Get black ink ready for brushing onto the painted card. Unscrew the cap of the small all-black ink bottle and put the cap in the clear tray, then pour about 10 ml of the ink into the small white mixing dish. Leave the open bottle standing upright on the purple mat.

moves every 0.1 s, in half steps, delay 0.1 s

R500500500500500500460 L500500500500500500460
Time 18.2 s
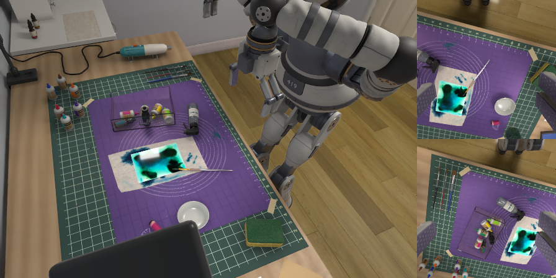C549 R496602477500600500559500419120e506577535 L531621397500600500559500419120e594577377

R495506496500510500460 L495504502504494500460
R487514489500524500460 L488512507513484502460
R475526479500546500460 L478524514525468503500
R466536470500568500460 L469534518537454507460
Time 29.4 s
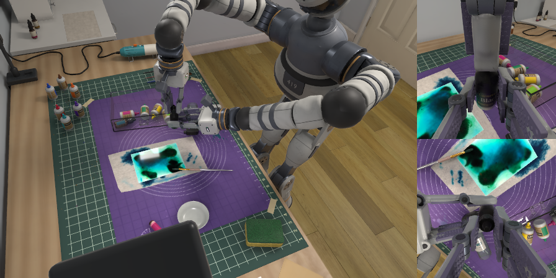C549 R480650420501600500404501529018e497595485 L481664419409531526527500596025e576604372

R500486500
R499470502499504502500
R484464514499520502500e499490506
R466474528500544500500 L501500498
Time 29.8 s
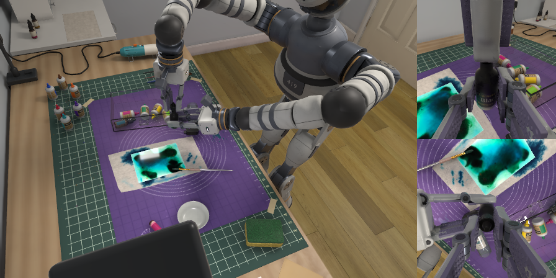C549 R480645420500600500406500533018e497593486 L481664419408531526527500596025e576604372

R444494546501576498500 L503502486496496500500
R432510558500598500500 L507502468490492497500
R425520566502612501500 L514504444484486497500
R424522565502616501500e482510540 L518506427479480497500e509462509
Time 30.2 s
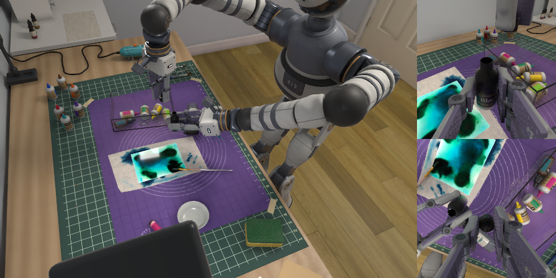C549 R468646430500600500439501579018e495593492 L482664414408533520523505597025e577601372

R424522563502616501500 L519508411478478496500e514458507
R422524564502616501500 L523508400476478495500e515462505
R424524565500616500500 L524508392476476495500
R424522563499616502500 L527506391475476497500
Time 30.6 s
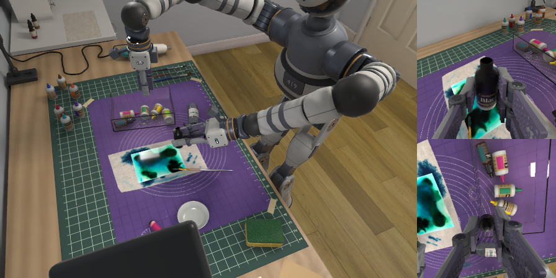C549 R453650442501600500510500599018e492596498 L486665396407537502510519598025e580595373

R424524563501616503500 L527508391476476495500
R424526563502616501500 L525508390476478495500e513480502
R432540556502614501500 L525508390476478495500
R443558548502612501500 L525508390476476495500
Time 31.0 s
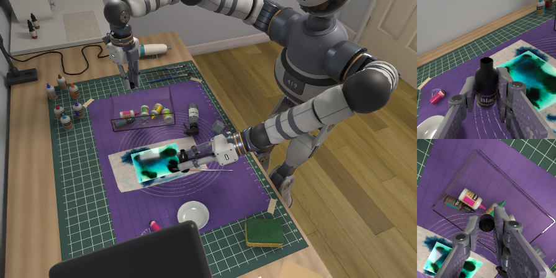C549 R440655454501600499576500565018e490600499 L491667376409538484497534594025e583592372

R463580531502594501500 L528510389476476495500
R480590514501570503500e487540509 L527510391475476497500
R494592504501540503500e488540512 L526510392475478497500
R500584500 L525512394476476495500
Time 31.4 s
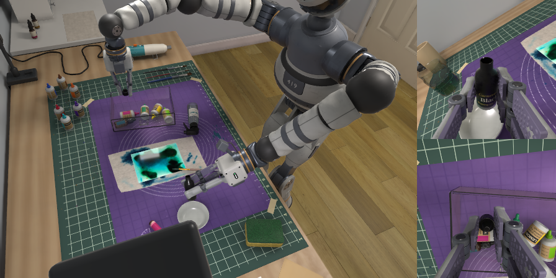C549 R435672458500600501598500521018e488608499 L496669355414537465485548586025e584592371

R500566500 L523512402476476495500
R500552500 L523516418476478495500e475514510
R500534500 L517514437479482497500
R500522500 L511508454484486497500
